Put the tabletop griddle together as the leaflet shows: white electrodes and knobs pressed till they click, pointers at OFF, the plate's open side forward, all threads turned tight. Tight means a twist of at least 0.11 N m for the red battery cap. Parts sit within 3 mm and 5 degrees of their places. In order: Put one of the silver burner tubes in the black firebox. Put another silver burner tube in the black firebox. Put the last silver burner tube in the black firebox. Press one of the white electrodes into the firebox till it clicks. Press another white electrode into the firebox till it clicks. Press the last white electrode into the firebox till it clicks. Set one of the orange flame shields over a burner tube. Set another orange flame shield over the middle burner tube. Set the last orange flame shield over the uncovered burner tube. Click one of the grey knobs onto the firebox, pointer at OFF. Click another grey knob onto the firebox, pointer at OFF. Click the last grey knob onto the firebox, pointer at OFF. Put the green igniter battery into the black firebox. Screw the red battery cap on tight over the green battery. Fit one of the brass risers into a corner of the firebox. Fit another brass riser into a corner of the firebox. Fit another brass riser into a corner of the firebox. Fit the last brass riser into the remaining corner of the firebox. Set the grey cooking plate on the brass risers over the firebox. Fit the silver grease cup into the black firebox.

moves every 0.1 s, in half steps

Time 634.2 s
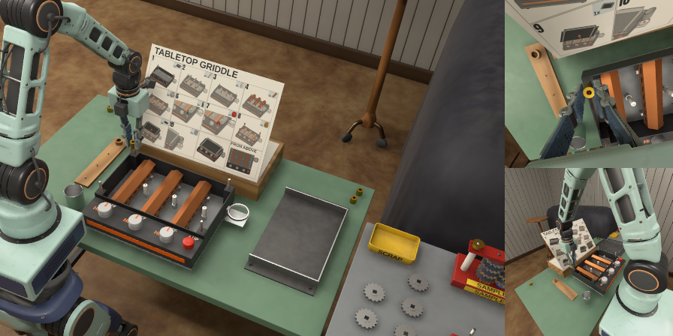C545 R433777552500600500591500459018e401645500

R500510500
R500512500
R500510500
R500510500
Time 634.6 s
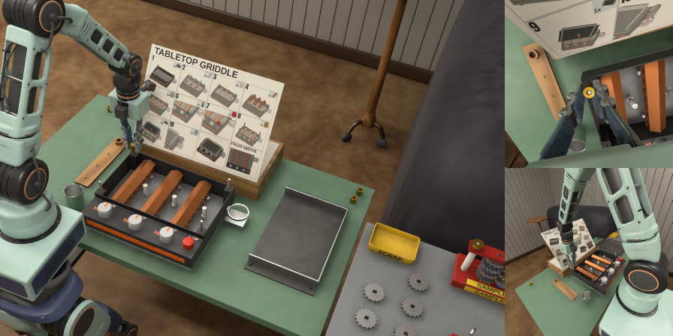C545 R433779552500600499591500459018e401646502

R500510500
R500512500
R500512500
R500510500
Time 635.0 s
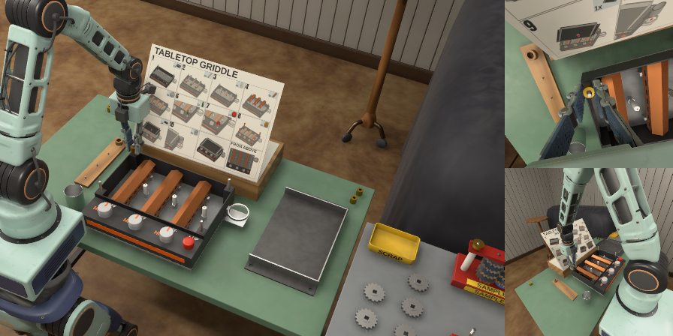C545 R433782552500600499591500459018e402647503

R500510500
R500510500
hold
hold
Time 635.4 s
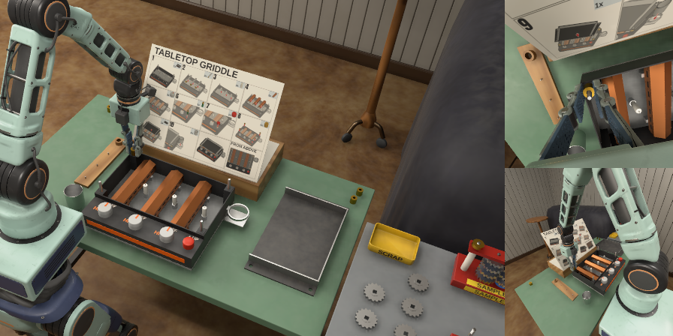C545 R433784552500600499591500459018e403648504

R499500498
hold
R500500500500500500512
hold
